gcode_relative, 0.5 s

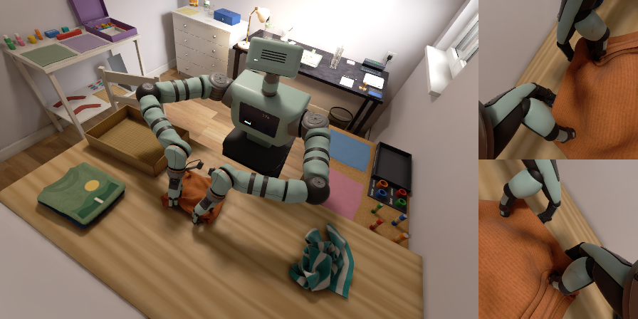R 547 -100 16, -12 -4 -99, 94 31 -13, 11, tips 14 33 101, 17 55 103, 4 58 104. L 549 20 16, -12 4 -99, -94 30 12, 45, tips 12 -9 105, 18 -67 105, 3 -66 105. Base. Camera 873 245 794, -62 -24 -75, -49 86 12

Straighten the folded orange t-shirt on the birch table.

T1 G91 G1 X-4.2 Y-0.3 Z-0.4 A-0.7 B1.5 C0.0 S31.1
T1 M100 (thumb) -1.1 -14.1 3.6
T1 M100 (index) 0.3 5.6 2.5
T1 M100 (middle) -0.2 -0.1 1.6
T2 G91 G1 X-4.1 Y-0.6 Z0.3 A0.1 B1.9 C0.0 S31.6
T2 M100 (thumb) 0.1 -4.7 -0.1
T2 M100 (index) -0.1 4.8 0.1
T2 M100 (middle) 0.1 6.7 0.0
